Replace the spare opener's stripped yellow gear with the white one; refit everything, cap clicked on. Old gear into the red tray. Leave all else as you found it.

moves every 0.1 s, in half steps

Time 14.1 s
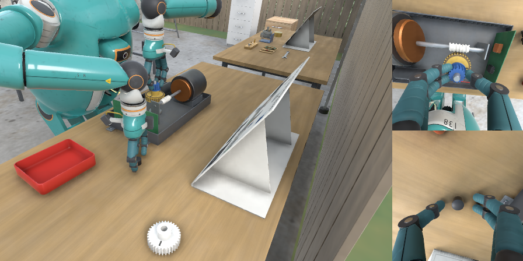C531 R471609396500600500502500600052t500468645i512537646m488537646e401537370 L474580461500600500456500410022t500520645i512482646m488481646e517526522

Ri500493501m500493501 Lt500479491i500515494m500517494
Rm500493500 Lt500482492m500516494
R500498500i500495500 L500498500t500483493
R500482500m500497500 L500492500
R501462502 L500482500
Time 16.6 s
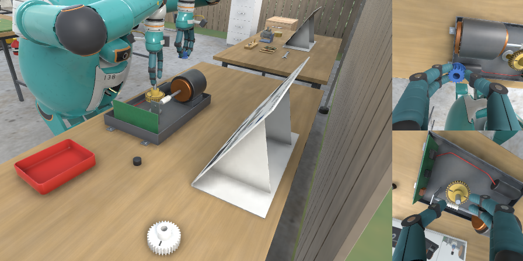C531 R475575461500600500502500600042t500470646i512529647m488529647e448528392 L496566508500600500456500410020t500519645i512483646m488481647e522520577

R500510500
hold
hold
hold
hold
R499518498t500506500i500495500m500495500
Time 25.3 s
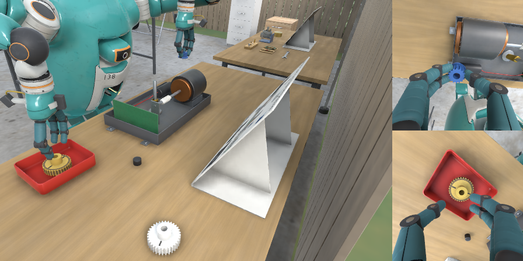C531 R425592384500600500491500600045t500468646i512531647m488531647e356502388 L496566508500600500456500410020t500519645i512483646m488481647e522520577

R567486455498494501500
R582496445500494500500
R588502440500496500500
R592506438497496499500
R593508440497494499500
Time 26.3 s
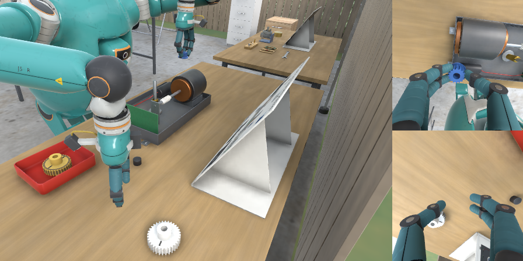C531 R471593353499600501482499598045t500468646i512531647m488531647e398531370 L496566508500600500456500410020t500519645i512483646m488481647e522520577

R585506442497496499500
R575506449497496499500
R562506458497494499500
R549504464496494500500
R536502473496496500500 Lm500518492
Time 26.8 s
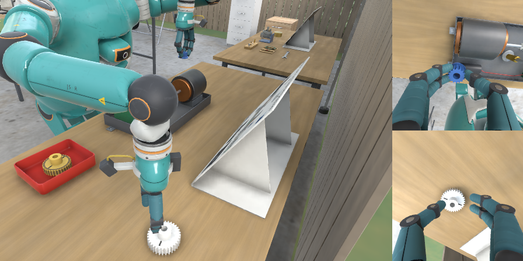C531 R490595340499600501477499597045t500468646i512531647m488531647e424538376 L496566508500600500456500410020t500519645i512483646m488481647e522520577

R523500484497496499500
R513500489497496499500
hold
hold
hold
hold
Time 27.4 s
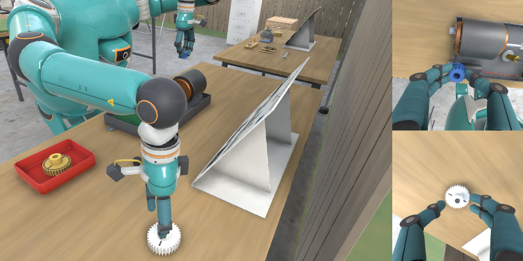C531 R493595338500600500475500597045t500468646i512531647m488531647e430538379 L496566508500600500456500410020t500519645i512484646m488481646e522520577

hold
R507506501t500505500i500495500m500495500
R514514502500502500500
R512524501t500505500i500495500m500495500
R504530498500502500500t500505500i500495500m500495500
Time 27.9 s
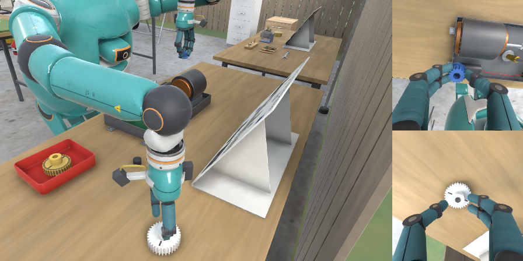C531 R495599338499600500476500597035t500473646i512526647m488526647e433540381 L496566508500600500456500410020t500519645i512484646m488481646e522520577

R500532500t500505500i500495500m500495500
R500524500t500505500i500495500m500495500
R500514500t500505500i500495500m500495500
Rt500505500i500495500m500495500
Rt500505500i500495500m500495500
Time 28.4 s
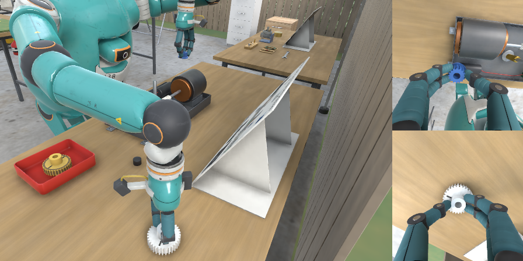C531 R495603338500600500476500597022t500480646i512519647m488520647e433542381 L496566508500600500456500410020t500519645i512484646m488481646e522520577

Rt500501500i500495500m500494500
Ri500495500m500499500
Rt500506498i500497499m500495498
Rt500518493i500490496m500488495
Rt500526487i500484492m500481492
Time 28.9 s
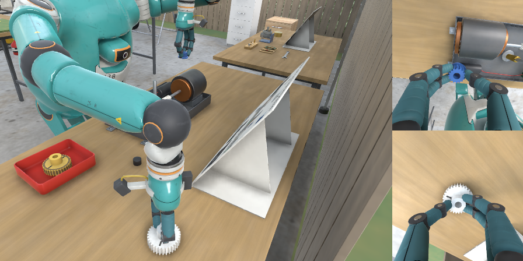C531 R495603338500600500476500597018t500482646i512516647m488517647e433542381 L496566508500600500456500410020t500519645i512484646m488481646e522520577

Rt500520491i500486494m500485494
hold
R500492500
R500482500m500484494
R498466505499502498500e487476488
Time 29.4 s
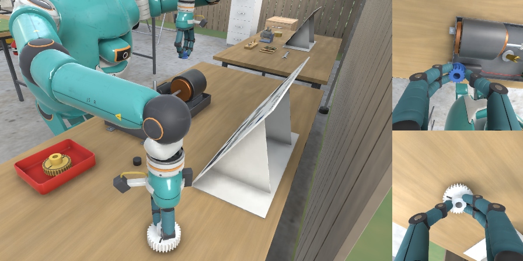C531 R495600338500600500476500597016t500483645i512516646m488517646e433541381 L496566508500600500456500410020t500519645i512484646m488481646e522520577

R497456517500504500500
R493452539500506500500t500520492i500484494
R490456565500506500500t500522490i500482493m500481493
R483462582502506499500t500525488i500480492m500479492
R483466596t500526487i500479491m500478491
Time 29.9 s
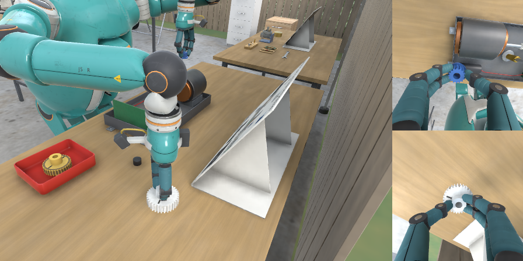C531 R492588354500600499481501598016t500484645i512516646m488517647e421535375 L496566508500600500456500410020t500519645i512484646m488481646e522520577

R481470601503504501500
R482470603503506501500
R481472601503506501500e479480495
R483472600502504499500e487480497
R484472602500504500500e496484500
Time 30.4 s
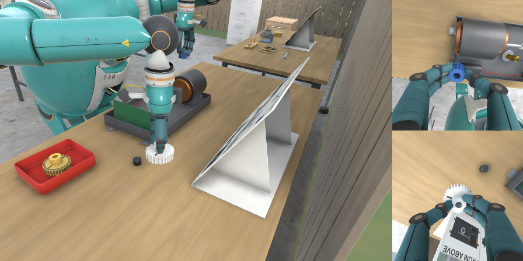C531 R488581381501600499485501599016t500484645i512516646m488517647e413530373 L496566508500600500456500410020t500519645i512484646m488481646e522520577

R484472602503506501500
R484472602503506501500
R484472602503504501500
R483472600501504502500
R481472601501504502500
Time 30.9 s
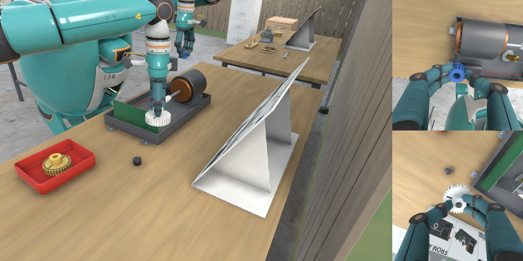C531 R483573409500600499490501599016t500484645i512516646m488517647e417528374 L496566508500600500456500410020t500519645i512484646m488481646e522520577

R483472600502504499500
R483474600503506501500e543484519
R483474600503506501500e551480526
R483474600501504502500
R482476598500504500500
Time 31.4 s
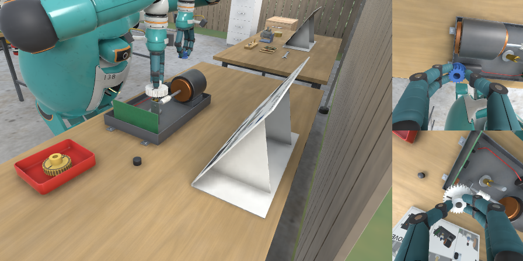C531 R479567434500600499494501600016t500484645i512516646m488517647e430524380 L496566508500600500456500410020t500519645i512484646m488481646e522520577

R480482595500506500500
R484488584503506501500
R488496573503504501500
R489502559500504500500
R489504546500504500500
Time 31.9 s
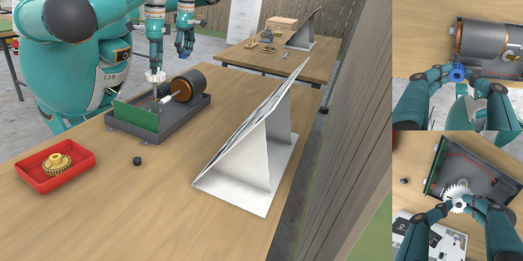C531 R475564456500600499499501600016t500484645i512516646m488517647e445521390 L496566508500600500456500410020t500519645i512484646m488481646e522520577

R493504530502506499500
R497504517
R499502507
R499500503501500502500
hold
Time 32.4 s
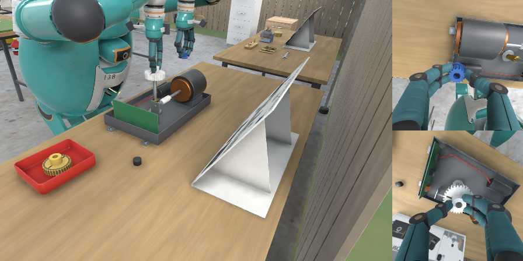C531 R474565461500600500502500600016t500484645i512516646m488517647e447521392 L496566508500600500456500410020t500519645i512484646m488481646e522520577

hold
hold
R501504497504506498500
R500508496505510497500e487504487
R498514496e490504489
R500518500502502499500e495504494
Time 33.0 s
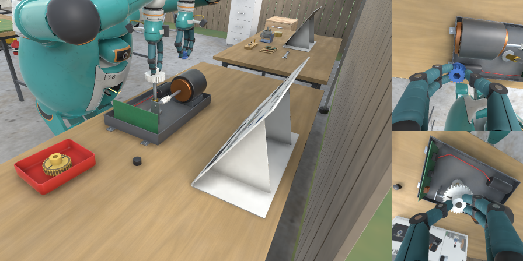C531 R474567460501600502506498600016t500484645i512516646m488517647e446522391 L496566508500600500456500410020t500519645i512484646m488481646e522520577

R500518500e498510496
R500518500e498510496
R500520500
R500520500
R500522500
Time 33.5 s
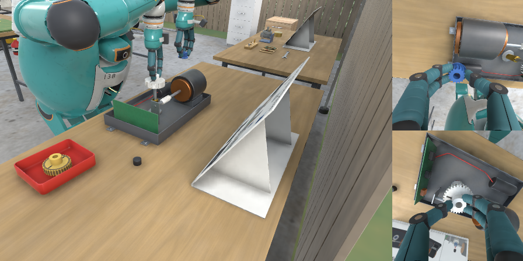C531 R474572460501600503506497600016t500484645i512516646m488517647e445525390 L496566508500600500456500410020t500519645i512484646m488481646e522520577

R500522500
R500528500
R500534500
R500534500
R500532500
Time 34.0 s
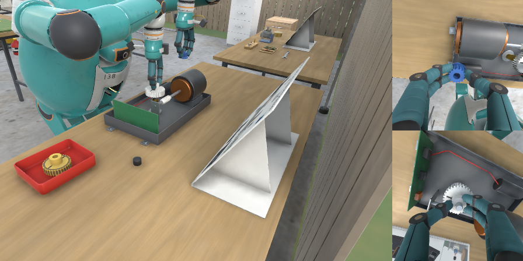C531 R475580460501600503506497600016t500484645i512516646m488517647e446530390 L496566508500600500456500410020t500519645i512484646m488481646e522520577

R500526500
R500520500
R500510500
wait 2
Rt500513495i500489496m500489496
R500500500t500500501i500499500m500499500
Rt500499500i500501500m500501500
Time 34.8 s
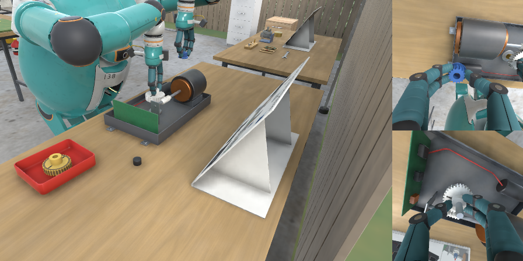C531 R475585460501600503506497600019t500482646i512517647m488518647e446532389 L496566508500600500456500410020t500519645i512484646m488481646e522520577

Rt500498500i500503500m500502500
Rt500497499i500504500m500503500
Rt500492500i500508500m500508500
Rt500490500i500510500m500510500
R500496500t500493500i500507500m500507499
R500480500
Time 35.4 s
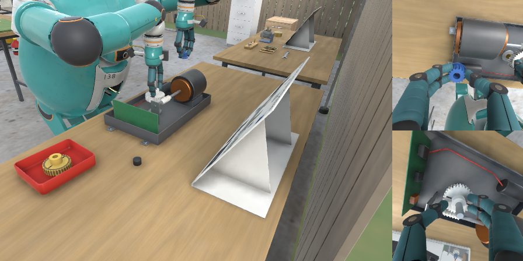C531 R475584460501600503506497600037t500472645i512527647m488527647e446532390 L496566508500600500456500410020t500519645i512484646m488481646e522520577

R500462500m500500499
R500446500m500499500
R499438498
R500444491
R499458480 L499500498
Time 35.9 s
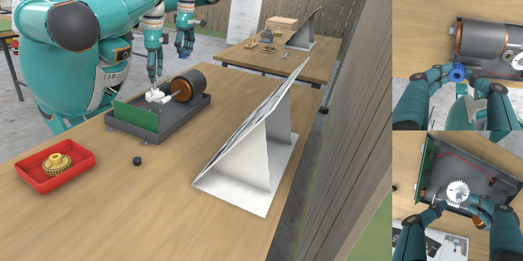C531 R474572460502600503506497600038t500472645i512528647m488527646e445524390 L496566508500600500456500410020t500519645i512484646m488481646e522520577

R497480459498498501500 L494500483
R495498437 L485502465
R493514414 L475502441
R490524400e413508447 L468502422
R489532394498498501500 L461504410
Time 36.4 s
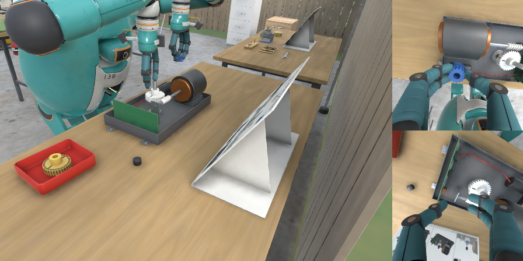C531 R473571441501600502505498600038t500472645i512528647m488527646e429525379 L491567496500600500456500410020t500519645i512484646m488481646e524521562

R490536395 L457504405
R494540398 L459504404e489494389
R494546400498498501500 L460506408e482494397
R496556408 L464506420t500482493i500513495m500519491e478496412
R499564418 L469506430t500481493i500514495m500520491
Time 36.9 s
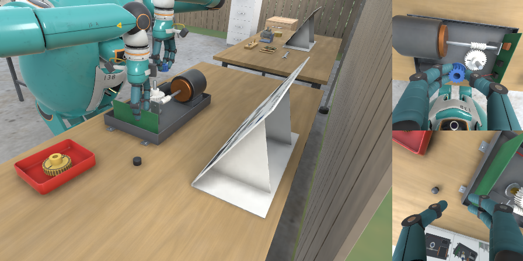C531 R470583413500600502504498600038t500472645i512528647m488527646e408528372 L479568472500600501456500410020t500519645i512484646m488481646e521520533

R501564430497498499500 L477508445t500480492i500515494m500521490
R502560441 L481508458t500479491
R502546454 L488504472m500520491
R501536466 L494502483
R502526477497498499500 L496502493
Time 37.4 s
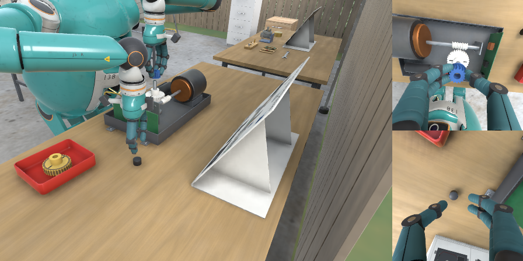C531 R470597398500600501503499600038t500472645i512528647m488527646e401532370 L474569461500600500456500410019t500520645i512484646m488482645e516520522

R502516486
hold
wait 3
R500500500
hold
hold
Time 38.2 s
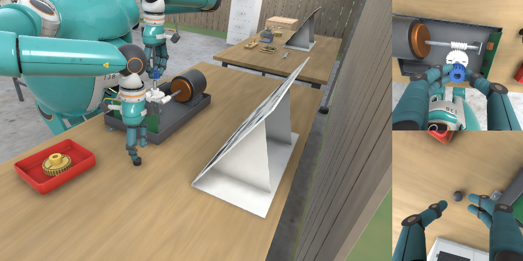C531 R471600396500600500502500600038t500472645i512528647m488527646e401533370 L474570461500600500456500410019t500520645i512484646m488482645e516520522

R493500504
R487500506
R491500504
R496500502
hold
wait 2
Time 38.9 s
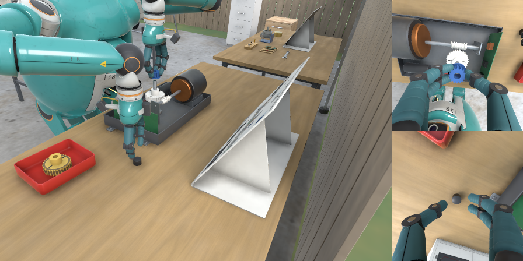C531 R469600397500600500502500600038t500472645i512528647m488527646e399533370 L474570461500600500456500410019t500520645i512484646m488482645e516520522

R507508496t500504500i500495500m500496500 L501506497501500497500
R514516493 L501512497502500495500
R511526495t500504500i500495500m500496500 L502516499
R504530498t500504500i500495500m500496500 L500518500
R498530501t500504500i500495500m500496500 L498520501
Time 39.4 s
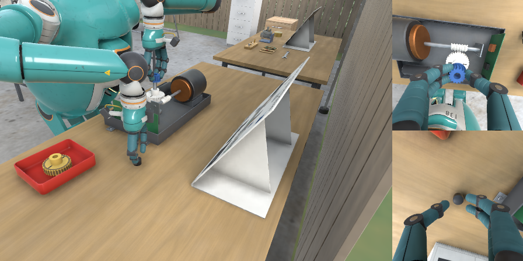C531 R471605396500600500502500600029t500476645i512522647m488523646e401536370 L475573461502600501456501410019t500520645i512484646m488482645e516522521

R498524501500500500500t500504500i500495500m500496500 L500520500
R500514500t500504500i500495500m500496500 L500526500t500477490i500515494m500520492
Rt500504500i500495500m500496500 L500528500
R500502500t500504500i500495500m500496500 L502526499t500476489i500516493m500521491
Rt500504500i500495500m500496500 L500520500
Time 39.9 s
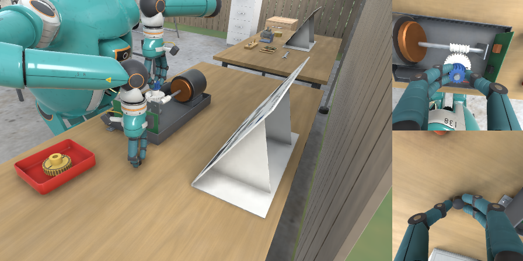C531 R471608396500600500502500600017t500482645i512516647m488517646e402537370 L475579461502600501456501410019t500519645i512484646m488482646e517525521

Rt500499500i500499500m500496500 L500510500
Rt500504498i500496498m500497499
Rt500515494i500489495m500490496 Lt500475488i500517493m500522490
Rt500524488i500482492m500484493
Rt500523489
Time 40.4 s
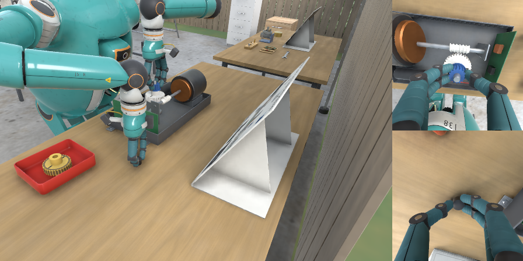C531 R471608396500600500502500600012t500485644i512513646m488515646e401537370 L475580461502600501456501410019t500519645i512484646m488482645e517526521

Rt500521490m500483493
Lt500481492i500513495m500517493
Lt500493498i500504499m500506498
Rt500521490i500483493m500482492 L500500500t500501500i500499500m500499500
Lt500502500i500498500m500498500
Rt500522489m500481492 Lt500503500i500497500m500497500
Lt500504500i500496500m500496500
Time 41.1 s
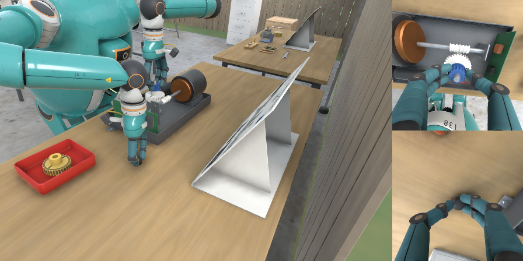C531 R471608396500600500502500600011t500485644i512512646m488515646e401537370 L475580461502600501456501410025t500522645i512481646m488479646e517526521

R500498500 Lt500513500i500486501m500487501
R500490500 Lt500520500i500478501m500480501
R500480500e500484500 L502496499t500518500i500479501m500482501
R501464506 L502482499i500486500m500488500
R500446518 L500466500
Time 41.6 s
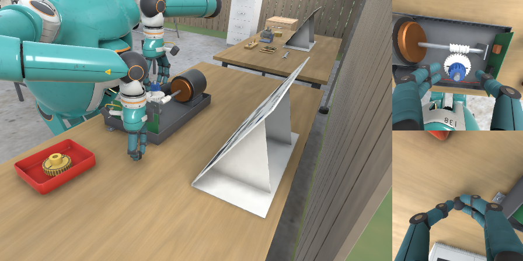C531 R471602397500600500502500600011t500485644i512512646m488515646e401534370 L475578461502600500456501410067t500543646i512459647m488459647e517526521

R501432538 L500450500
R500428558 L502446504
R500430572 L507454519m500499500
R502432580t500524488i500481491m500480490 L516464537
R504438588 L526474561
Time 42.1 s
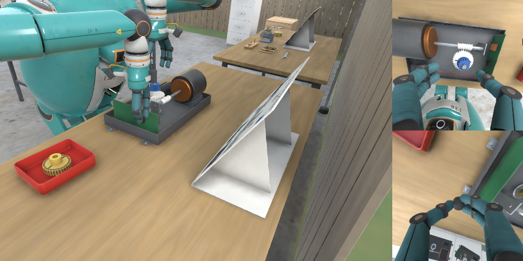C531 R471583415501600500502500600011t500485644i512512646m488515646e408530372 L477566466502600500456501410069t500544645i512458647m488457647e518519525

R506448591e566484520 L534484581e527490585
R507456595i500481492e576484527 L540492592501500502500e526496601
R507464599e581488531 L540494594
R507472599e584490538 L540498594501500502500
R509474594 L538498588
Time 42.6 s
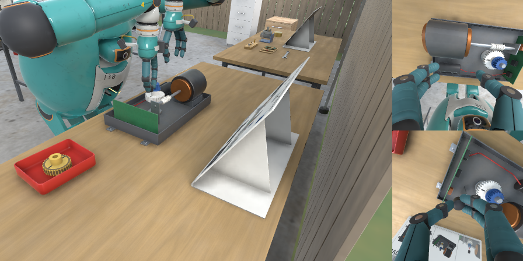C531 R473572442500600499502501600011t500485644i512512646m488515646e429526379 L488564491501600500456500410069t500544645i512458647m488457647e524518552

R506482587 L533500580501500502500
R504488574 L530500568
R503494559 L522500554
R503498546 L516500541
R502500530 L512498528501500502500
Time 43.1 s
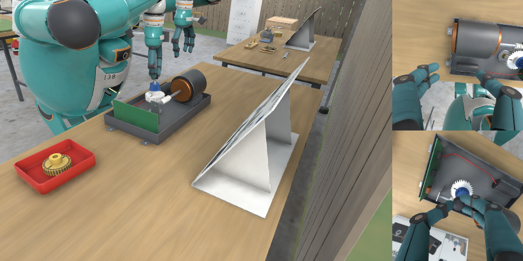C531 R474570459500600499502501600011t500485644i512512646m488515646e446524390 L495564507501600500456500410069t500544645i512458647m488457647e522520574

R501502520 L509500518
R500502509
hold
hold
hold
hold
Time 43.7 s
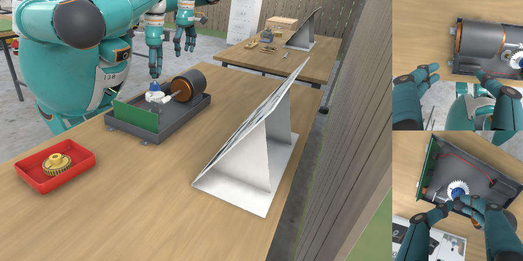C531 R475570461500600500502500600011t500485644i512512646m488515646e448524392 L496564508500600500456500410069t500544645i512458647m488457647e522520577

R499504498504500500500
R498510496509500500500
R498514496507500501500
R499514498
R500516500
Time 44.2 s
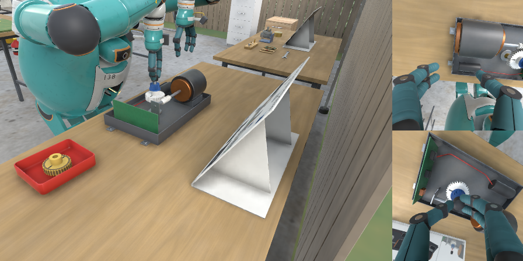C531 R474573460500600504502496600011t500485644i512512646m488515646e445527390 L496564508500600500456500410069t500544645i512458647m488457647e522520577

R500516500
R498516501
R500514500
R500514500
R500516500
